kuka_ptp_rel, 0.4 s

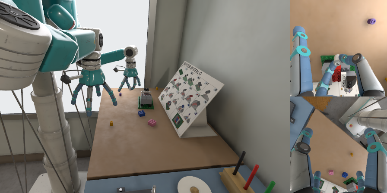R joints 46 53 -71 134 59 -89 -3, 273 -201 203, 0 1 -100, 0 100 1, 126, tips 0 -73 123, 72 0 123, 0 72 123, -72 0 123. L joints 12 -2 -10 97 1 -108 -34, 391 195 105, 1 -1 -100, -68 73 -1, 8, tips 0 9 122, 85 0 117, 0 -12 123, -76 0 121. Torso joints 616. Base. Camera 410 -724 478, 7 90 -42, 100 -5 6

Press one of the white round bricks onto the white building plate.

L: PTP_REL {A1 11.54, A2 1.65, A3 4.95, A4 -10.49, A5 2.62, A6 -0.42, A7 -0.46}
L: GRIP(0.0)
